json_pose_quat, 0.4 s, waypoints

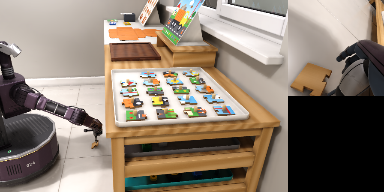R 493 -186 72, -1 0 -100, 57 82 0, 49, tips 13 -3 104, 13 81 105, 5 36 62, -8 34 55, -18 33 50. Base. Camera -314 -1540 1161, 62 66 -43, 73 -68 2
{"arm": {"position": [0.493, -0.186, 0.072], "rotation": [0.003, -0.300, -0.954, 0.001], "gripper": 0.049, "thumb": [0.013, -0.003, 0.104], "index": [0.013, 0.081, 0.105], "middle": [0.005, 0.036, 0.062], "ring": [-0.008, 0.034, 0.055], "little": [-0.018, 0.033, 0.050]}, "base": [0.000, 0.000, 0.000]}

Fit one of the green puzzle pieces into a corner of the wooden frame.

{"arm": {"position": [0.495, -0.189, 0.035], "rotation": [0.002, -0.301, -0.954, 0.001], "gripper": 0.048, "index": [0.012, 0.082, 0.104]}}
